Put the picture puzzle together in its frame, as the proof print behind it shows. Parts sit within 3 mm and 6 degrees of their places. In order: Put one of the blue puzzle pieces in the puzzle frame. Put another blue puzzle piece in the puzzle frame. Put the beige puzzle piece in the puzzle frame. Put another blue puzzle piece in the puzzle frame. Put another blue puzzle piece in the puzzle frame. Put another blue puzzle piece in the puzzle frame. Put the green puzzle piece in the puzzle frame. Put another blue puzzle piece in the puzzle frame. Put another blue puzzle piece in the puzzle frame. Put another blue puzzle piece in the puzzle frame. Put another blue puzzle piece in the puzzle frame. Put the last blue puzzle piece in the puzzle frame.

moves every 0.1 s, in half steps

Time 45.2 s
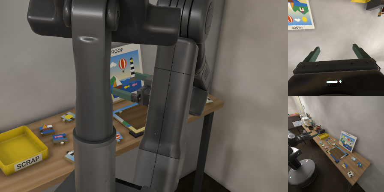C530 R491638506416507554446505416110e523556423

R500500498
B501499503
B505496510
B510492520
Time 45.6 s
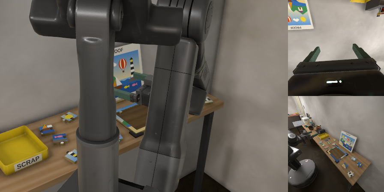C530 R489638506415507553448505415110e523556424

B516488530
B521485540
B525481549
B529479557
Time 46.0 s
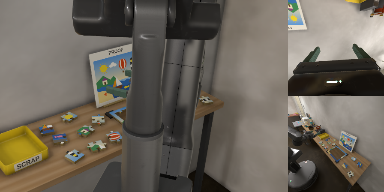C530 R483638509409507541459505409110e527556431

B533477564
B536475569
B539473574
B540472577
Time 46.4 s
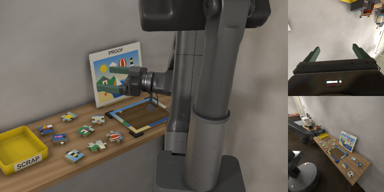C530 R472638513402507521480505402110e531556445

B541471579
B542471580
B542471580
B541472578
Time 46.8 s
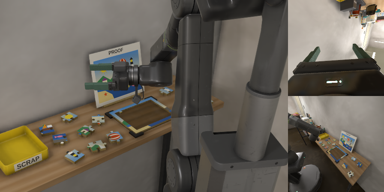C530 R460638514400507500501505400110e532556462

B539473574
B536475570
B533477564
R500498497 B529479557
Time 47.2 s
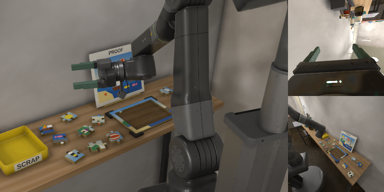C530 R449638512403507478522505403110e530556477

B525481549
B520485541
B516488532
B511492522
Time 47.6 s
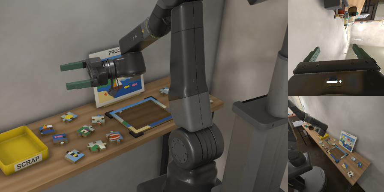C530 R441638510406507465535505407110e527555485

B506495511
hold
hold
hold
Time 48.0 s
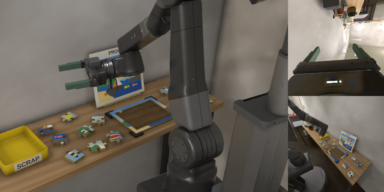C530 R441638509407507464536505407110e526555487

hold
hold
R502516490505496493500
R504536480511490485500
R512560471521482476500
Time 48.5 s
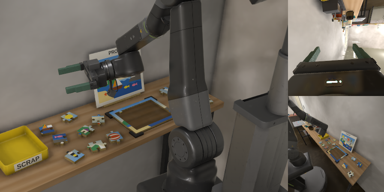C530 R441641508409513461540507408110e526556487

R518580466532476467500
R525590470539472463500
R531592481543468462500
R533584495546468465500
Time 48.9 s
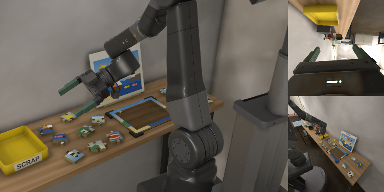C530 R446660502426547452561517422110e522556485

R531574508549468468500
R528564520553466472500
R525554528553466475500
R517540538554466479500
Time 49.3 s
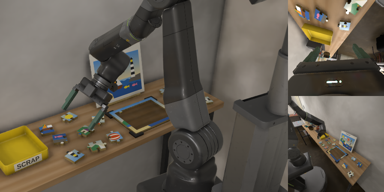C530 R451673505447574459580526445110e518556482

R508528546555464484500
R497516551553462488500
R485506553553462491500
R473496551554460492500
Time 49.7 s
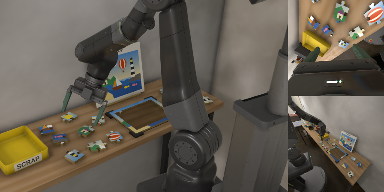C530 R451679517467593484594531486110e515556479

R462486547553460496500
R452476540550460499500
R447470534547462501500
R448470522540466502500
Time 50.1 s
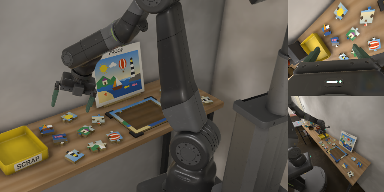C530 R441674526469595510592527526110e512557476

R454474514530472503500
R467480508521478503500
R477484504515486502500
R489490499508494503500
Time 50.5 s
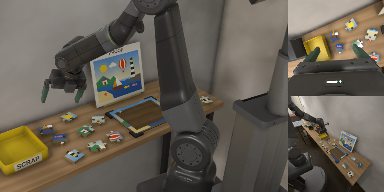C530 R433670528465591521586522546110e510557474

hold
R503498500500500500500
hold
hold
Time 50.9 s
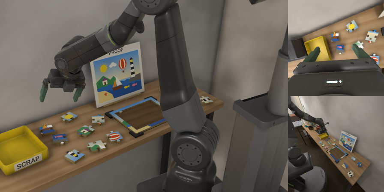C530 R432670528464591522585522547110e510557474

hold
hold
hold
R504500499
R506500500
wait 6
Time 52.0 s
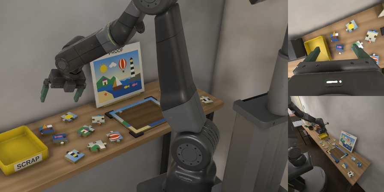C530 R433670528464591522585522547110e511557474

R494514502499500496460
R486532505494500490460
R475558508488500481460
R467576511484500476500
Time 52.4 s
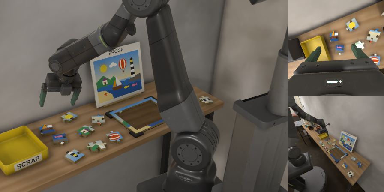C530 R430677529472594517587517546091e502561477

R461588513483500472473
R461588513482500471500
R468578512483498475500
R474562510488498481500
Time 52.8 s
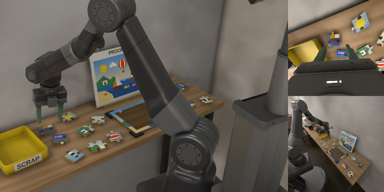C530 R421696532492600504589505545064e481576487

R484540506492500485500
R490526504495500491500
R497512503497500497500
hold
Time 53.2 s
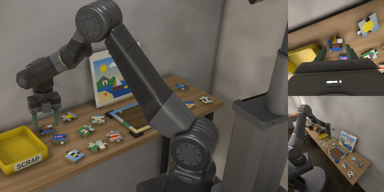C530 R418703533500600500589500545064e474583491

hold
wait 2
R501496499
hold
hold
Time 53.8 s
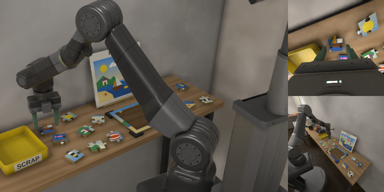C530 R418702533500600500589500545064e474583490

R500498500
hold
hold
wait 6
R503504500
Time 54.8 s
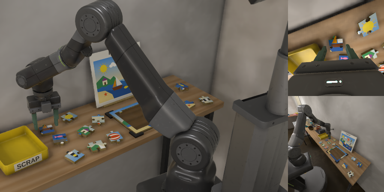C530 R418702533500600500589500545064e474583490

R503508500
R501512499
R501512499
R503512500
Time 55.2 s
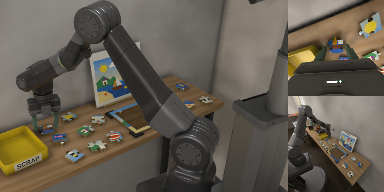C530 R418705533500600500589500545064e473584491

R503510500
R503506500
R501502499
hold
R501498499500500500477
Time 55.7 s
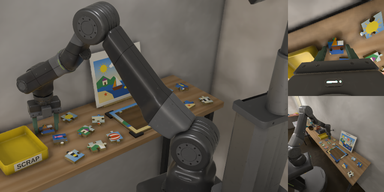C530 R418707533500600500589500545064e472585491

hold
hold
R503498500
hold
hold
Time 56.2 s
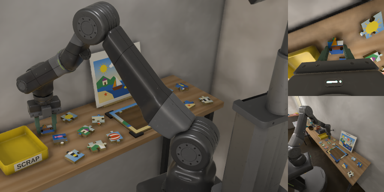C530 R418707533500600500589500545047e472585491

hold
R501498499500500500493
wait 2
R503498500
R503496500500500500504
R503482500
R510468502501500501500
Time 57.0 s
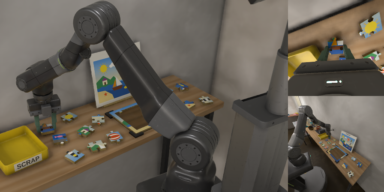C530 R418704533500600500589500545047e472584491

R536454508501498504500
R567448516504494507500
R595452526512492516500
R611464532521492524500
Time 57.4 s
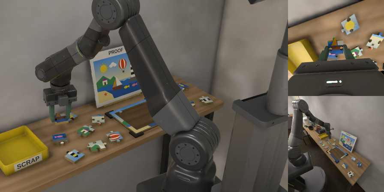C530 R433695538491599506587505549047e485573490

R618474534527492524500
R620480536528492523500
R622486536525494513500
R628492534518494503500
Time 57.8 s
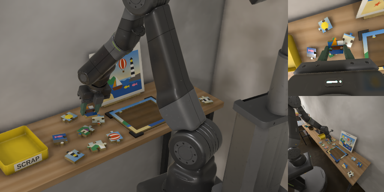C530 R460691545477594524583507555047e504562488

R630498529506494489500
R631502528491494478500
R633510527479492470500
R630514524472492471500
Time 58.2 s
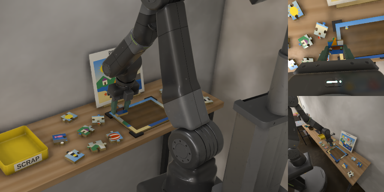C530 R485692551488598517580500559047e515560492

R621520519473494476500
R604524518478494484500
R580530515486494491500
R559532512492496494500
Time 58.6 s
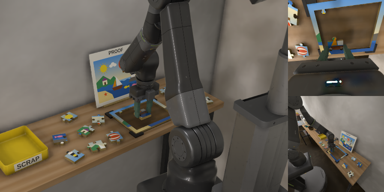C530 R509698555499600501577500564047e519562502

R535530506
R515522502
R504512499
hold
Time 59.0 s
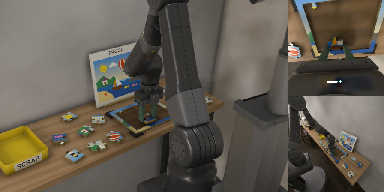C530 R512702556500600500577500564047e519565507

hold
R501498499
hold
hold
hold
hold
R499500499
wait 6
R501500499501498501500
